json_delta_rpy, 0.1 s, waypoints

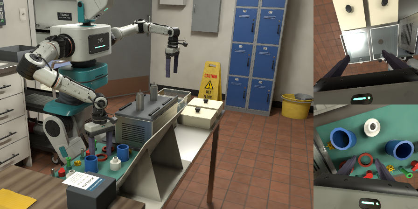R 360 -359 14, 0 0 -100, -40 -92 0, 75. L 413 423 241, 0 0 -100, -2 -100 0, 128. Base. Camera 1041 -1440 687, -34 88 -32, 93 37 3

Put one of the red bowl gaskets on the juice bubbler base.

{"right": {"position": {"x": -0.1, "y": -0.1, "z": 0.3}, "grip": 0.32}, "left": {"position": {"x": 0.0, "y": 0.3, "z": 0.0}, "rotation": {"roll": 0.1, "pitch": -0.4, "yaw": -0.2}}, "base": {"forward": -0.4, "left": 0.0, "turn_left": 0.0}}
